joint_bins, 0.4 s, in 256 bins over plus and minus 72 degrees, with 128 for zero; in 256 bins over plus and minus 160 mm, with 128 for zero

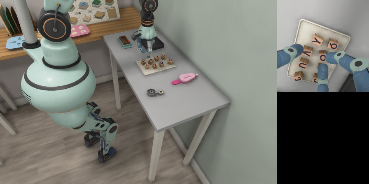R joints 27 18 126 7 29 -93, 330 -177 910, 0 0 -100, 51 86 0, 31, tips 0 -43 146, 12 7 147, -12 7 147. Torso joints 278. Base. Camera -283 -738 1469, 48 49 -73, 71 -70 1

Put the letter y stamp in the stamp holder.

128 138 128 131 118 126 56 128 128 128 128 128 128 128 128 128 128 128 128 128
